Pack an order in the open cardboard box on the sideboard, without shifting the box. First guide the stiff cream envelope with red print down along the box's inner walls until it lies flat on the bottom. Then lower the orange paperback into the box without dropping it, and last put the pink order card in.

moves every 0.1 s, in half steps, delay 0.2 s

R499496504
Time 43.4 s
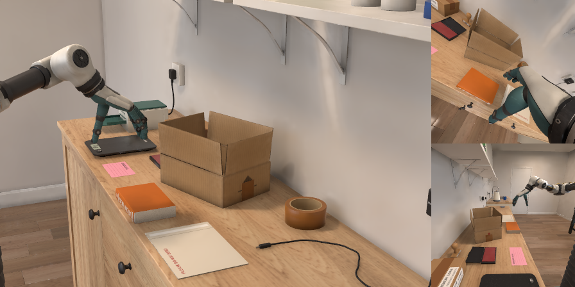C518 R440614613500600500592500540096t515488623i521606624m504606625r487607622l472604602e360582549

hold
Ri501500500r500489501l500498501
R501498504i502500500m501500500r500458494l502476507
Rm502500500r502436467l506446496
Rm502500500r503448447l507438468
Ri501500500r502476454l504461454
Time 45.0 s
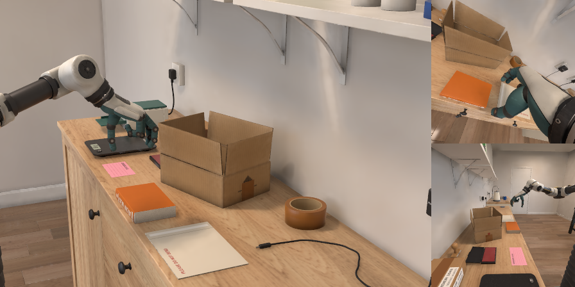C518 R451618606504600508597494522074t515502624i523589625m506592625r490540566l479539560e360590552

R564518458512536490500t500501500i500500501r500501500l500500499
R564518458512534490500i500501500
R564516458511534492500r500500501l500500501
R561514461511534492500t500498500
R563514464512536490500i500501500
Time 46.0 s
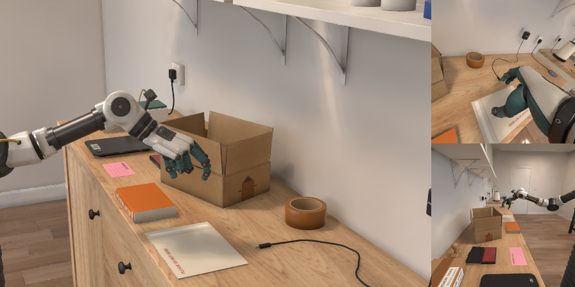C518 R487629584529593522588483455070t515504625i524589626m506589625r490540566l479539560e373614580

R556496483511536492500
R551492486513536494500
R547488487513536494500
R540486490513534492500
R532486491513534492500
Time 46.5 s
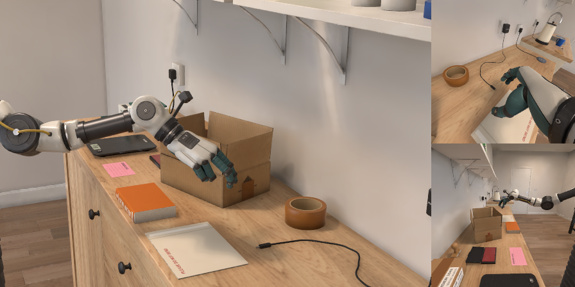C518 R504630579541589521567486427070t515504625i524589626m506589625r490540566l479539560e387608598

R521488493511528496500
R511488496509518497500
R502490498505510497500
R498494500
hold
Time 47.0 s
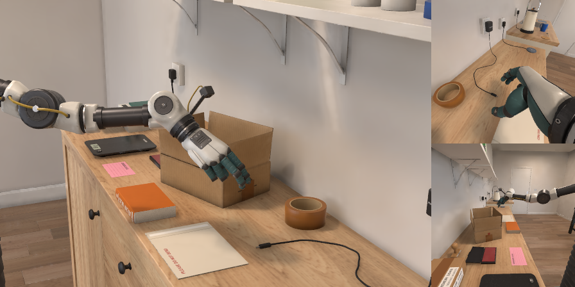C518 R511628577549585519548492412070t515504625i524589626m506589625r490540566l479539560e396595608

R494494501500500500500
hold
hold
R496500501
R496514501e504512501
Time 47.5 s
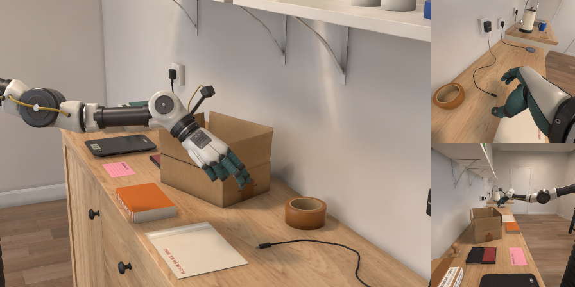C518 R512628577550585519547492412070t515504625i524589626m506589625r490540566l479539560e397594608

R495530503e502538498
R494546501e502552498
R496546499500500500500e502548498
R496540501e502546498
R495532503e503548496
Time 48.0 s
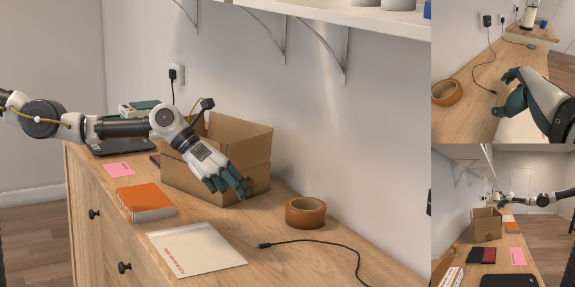C518 R512637577549585519547492412070t515504625i524589626m506589625r490540566l479539560e397601608

R496530501e503548496
R496534501e503550496
R496536501e503550496
R496532501e503550494
R496520501e503550492
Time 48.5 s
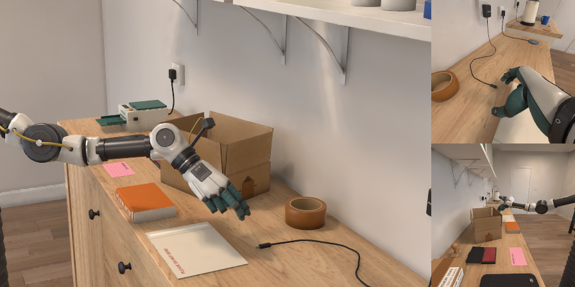C518 R512648577549585519547492412070t515504625i524589626m506589625r490540566l479539560e397616607

Re503532494
hold
hold
R494496501
hold
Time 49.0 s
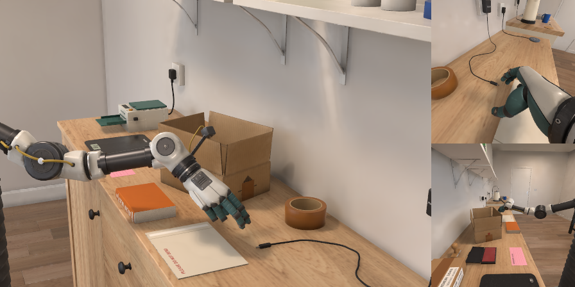C518 R512652577549585519547492412070t515504625i524589626m506589625r490540566l479539560e397627605

hold
R496508501
R496520501
R494532501
R492540501
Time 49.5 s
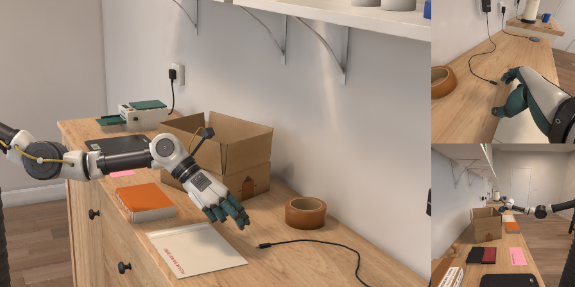C518 R511655577549585519547492412070t515504625i524589626m506589625r490540566l479539560e396627605

R492538501500500498500
R494530501
R496518501
R496510501
R496504501
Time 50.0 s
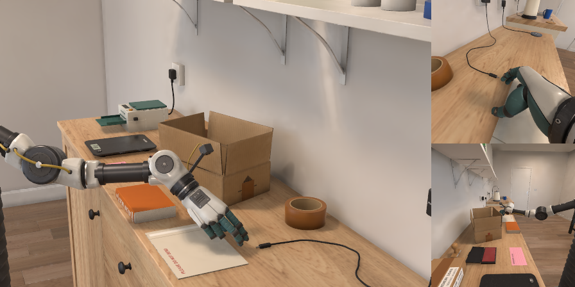C518 R511664577550585519547492412070t515504625i524589626m506589625r490540566l479539560e395630606

hold
hold
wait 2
Rt498500500
R492500501
R484500497498500502500
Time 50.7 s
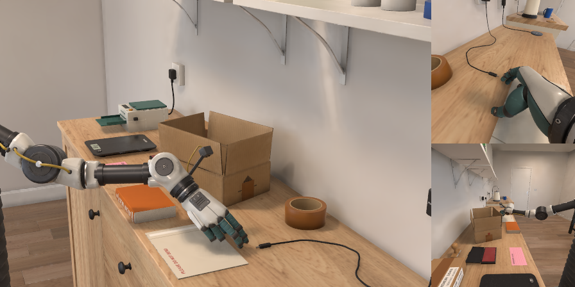C518 R511665577550584519547493412070t516504625i524589626m506589625r490540566l479539560e395630606

R475498492t497499499
R469498489
R469498489t496499499
R471500491
R471500489t496500500
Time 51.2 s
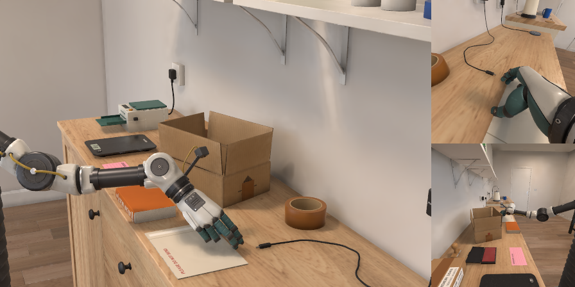C518 R507665575549585519547492412070t517504624i524589626m506589625r490540566l479539560e391634602

R469500489
R469500489
R469500489t495499500
R475500492
R481500493
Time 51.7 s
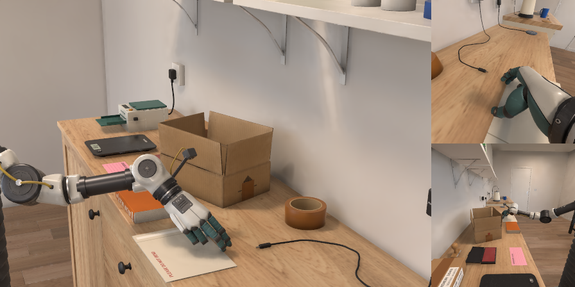C518 R500665572550585519547492412070t516505624i524589626m506589625r490540566l479539560e384640595

R487500496
Rt495500500
hold
hold
R498480502t497508500i500492500m500492500
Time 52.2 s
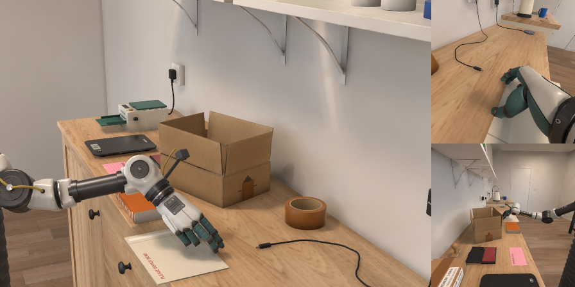C518 R496665571550585519547492412070t516504624i524589626m506589625r490540566l479539560e381642590

R495464505498500502500t499511500i500489500m500488500
R482446513490502500500t502511500i500489500m500488500
R464440521481502503500t502510500i500490500m500495500
R443440525473504506500t501502500i500495500m500495500
R426446529468504509500t500502500i500496500
R418454529466502511500t500499500i500499500m500499500
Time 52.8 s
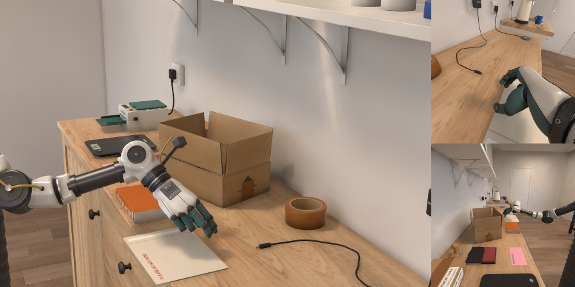C518 R492654573548587510546485412045t515517625i524576626m506577625r490540566l479539560e379643589

R417460525466500511500t501511498i500493499m500495498r500500499l500500499
R417472523466500513500t500503500i500499500m500499500r500500499l501500500
R417484523466502513500t500508499i500496499m500495499l500500499
R417498523466502513500t499497501i500503500m500501501r500500501l500500501
R417512525466502511500
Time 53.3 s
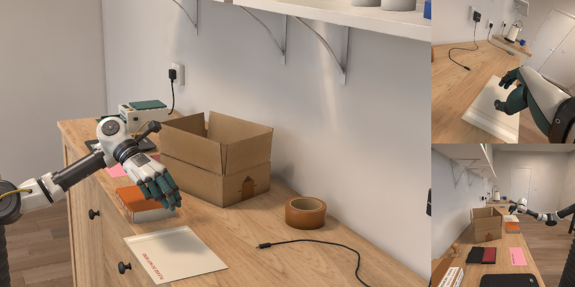C518 R472645579540590483546464419033t516523624i524570625m506572624r490540566l479539559e372649588

R423526526468502507500
R431532525471502503500
R452526519480502501500m500501500
R474516512490500498500
R489506506496500499500
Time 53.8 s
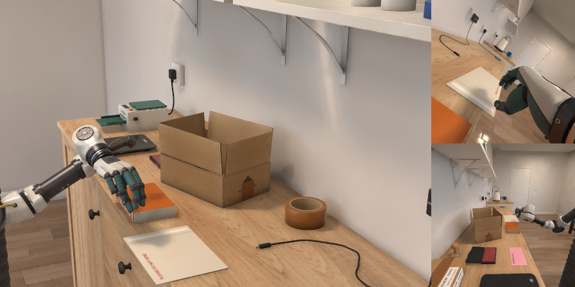C518 R451649584533583456548445432038t515520625i524573625m506573625r490540567l478539560e358661595

hold
hold
hold
hold
hold
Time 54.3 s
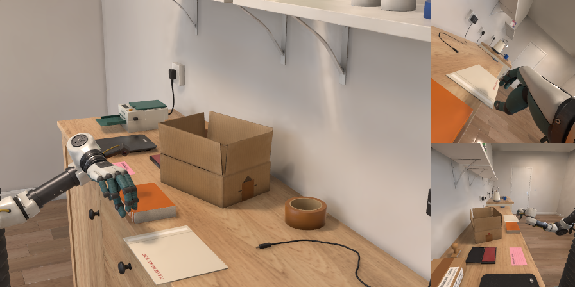C518 R448651585534581452548442434038t515520625i524573625m506573625r490540567l478539560e354663597

R498494502
hold
R498494502
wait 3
R498514500
R500534498500500498500
R503548496500498498500
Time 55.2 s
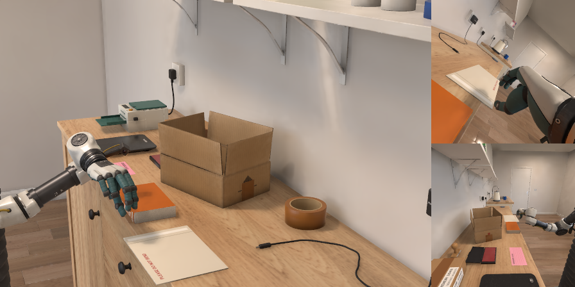C518 R448651585534581452548441434038t515520625i524573625m506573625r490540567l478539560e353663597

R503552494
R506550491500498498500
R508540487
R511522482
R514506478
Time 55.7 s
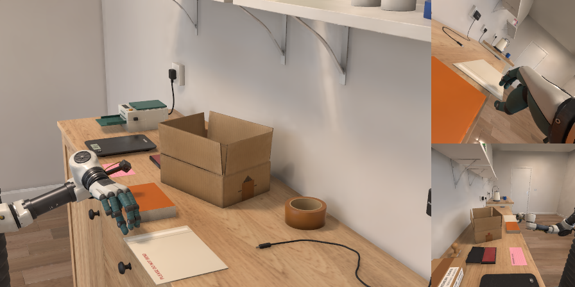C518 R449664584535581453548441435038t515520625i524573625m506573625r490540567l478539560e349664596

R511498482
R506496489
R503494494
hold
R498496502
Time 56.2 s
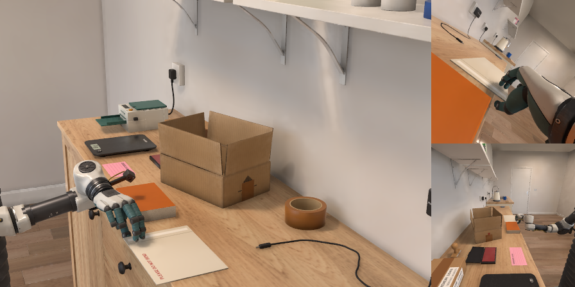C518 R452667579535581453548441435038t515520625i524573625m506573625r490540567l478539560e350663592

hold
Rt500506500i500496500m500495500
hold
Rt500506500i500496500m500495500
Rt500506500i500496500m500495500
Rt500505500i500496500m500495500
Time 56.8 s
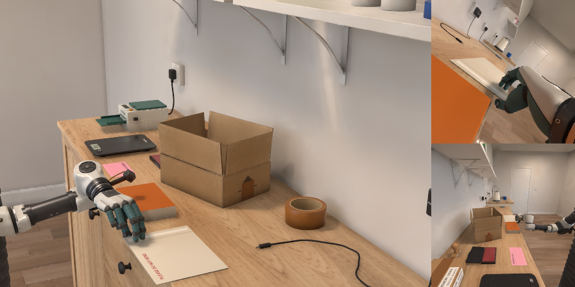C518 R453667578535581453548441435030t515525625i524570625m506569625r490540567l478539560e350662591

Rt500505500i500496500m500495500
Rt500505500i500496500m500495500
Rt500501499i500496500m500500499
Ri500496500m500500499
Ri500496500
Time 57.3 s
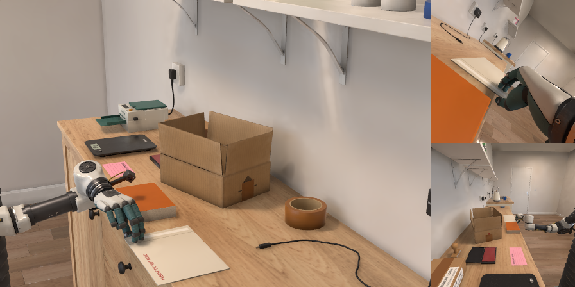C518 R453667578535581453548441435020t515529625i524564625m506564626r490540567l478539560e350662591

Rt500502500i500501500
Rt501510498i499497499m500496499r500500498l501500499
Rt502519494i499493497m500492497r500500497l501500497
Rt502523492i498489496m500489496
Rr500500497l501500497
Rr500500497l501500497
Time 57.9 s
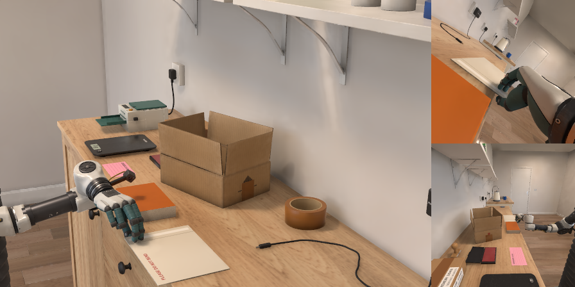C518 R453667578536581453548441435016t515532624i523561625m506563624r490540564l479539558e350662591

Rm499493497r500500497
Rm499493498r500500497l500500498
Rt502522492r500500497l500500498
hold
R500496500r500501497l500501498
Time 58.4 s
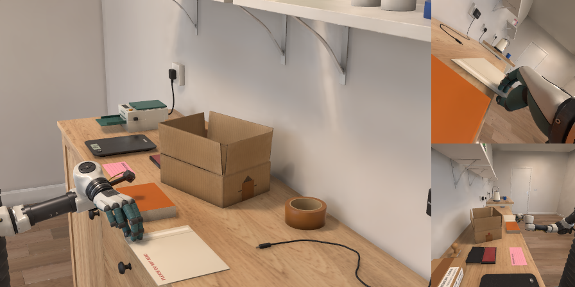C518 R452667578536580452547440435013t515532624i523560624m506560623r490540560l479539554e350663592

R500486500502498502500
R500474500
R500464498
R501458496502500502500r499501499l500501499
R501450496
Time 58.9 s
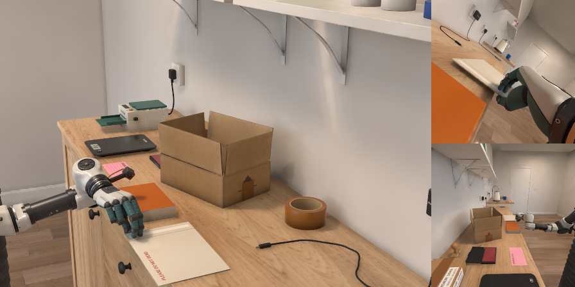C518 R453664578536580452548440436011t515534624i522559624m506560623r490541557l479540552e350662591

R503438494t502517493m500493497
R503430492502500502500t502515494i499491497m500492497r500502499l500501499
R503426492t501514495i499490497m500491497
R503424492
R503422492
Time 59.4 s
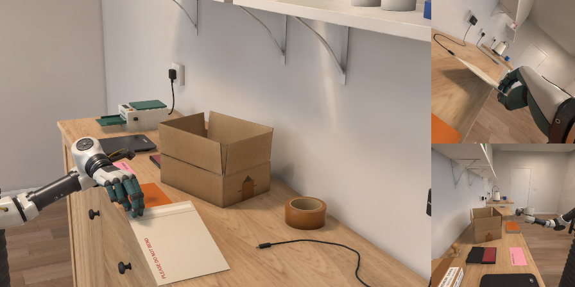C518 R454649576536580453548441436004t516540622i522558624m506559623r490542556l478542551e356658586

R504422490t501513496i499490497m499493497
R504420490
R504420488i499489496
R504418488t501513495i498488495m500493497
R505416485i498489496
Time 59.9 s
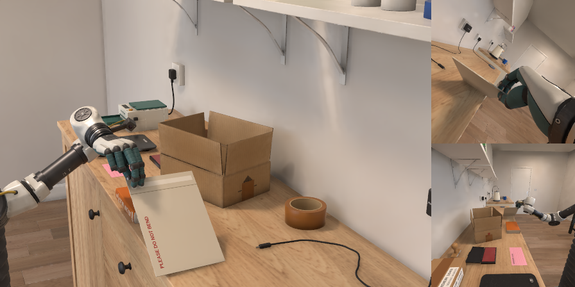C518 R455628573535581453549441436000t515542622i523557624m505555623r490543556l478542551e366649582

R505412483
R507416485
R506424487i499490496m499491496
R504446490
R499466494
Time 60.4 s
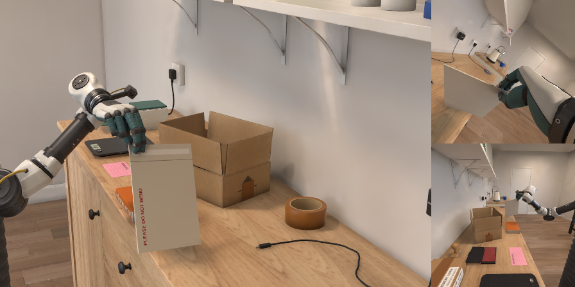C518 R458607569535581453549441435000t515543622i523555624m506556624r490543556l478542551e377638580

R498484498
hold
hold
R505486517501498496500
R513474534501496492500t502512496i497490496m500490495
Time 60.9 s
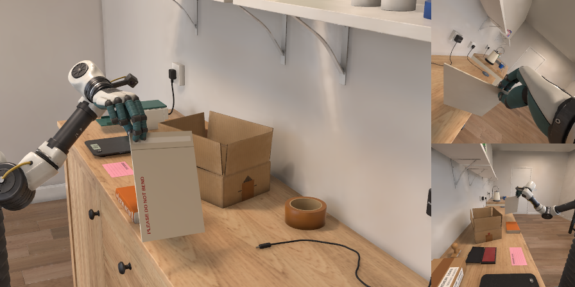C518 R458601567535581453549441436000t515542622i524555624m505556624r490543556l478542551e381635581

R524460554500494486500
R529450570499492484500
R527442581494494485500
R523440585490498484500
R518440588488500488500
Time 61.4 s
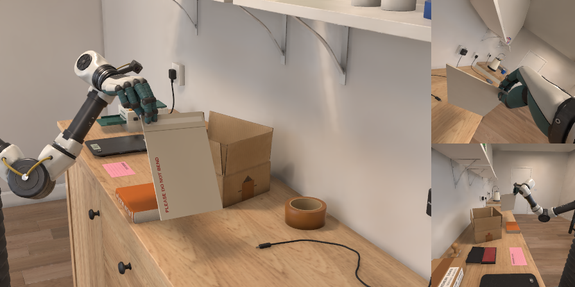C518 R465592580545577455546437438000t515542623i522555625m505555624r490543556l478542551e389636598

R514442587485502492500
R512444591485502492500
R511450593489500494500
R511454593490500496500
R511458595492498497500t503512495i499489495m500491494
